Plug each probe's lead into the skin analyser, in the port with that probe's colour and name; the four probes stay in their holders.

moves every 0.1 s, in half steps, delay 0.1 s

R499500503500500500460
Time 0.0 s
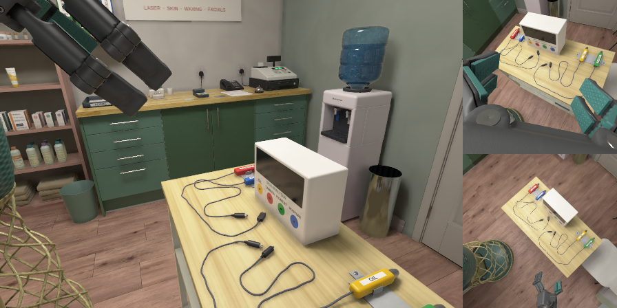C522 R472505314538564567560538430112e354483205

R503510514499500498460
R510526535497500497460
R515544559494498496460
R519558574491496495460
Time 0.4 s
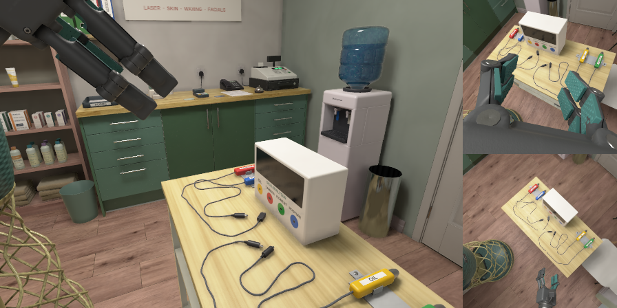C522 R473509319538565566561536429066e356481206

R520564582491496493500
R521568586491498493500
R521570586491498493500
R521570586490496491500
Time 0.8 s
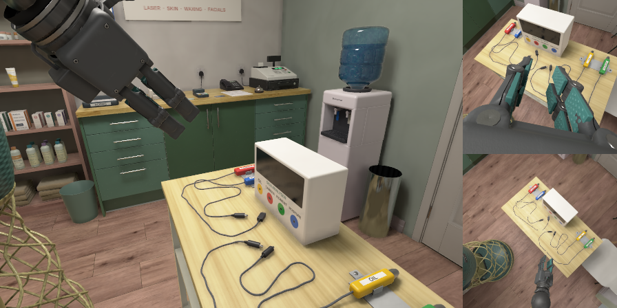C522 R478523336539567563564529429034e369469213

R521568584492496490500
R522568582493498492500
R522570582491498493500e591440593
R524568581490498491500e589446600
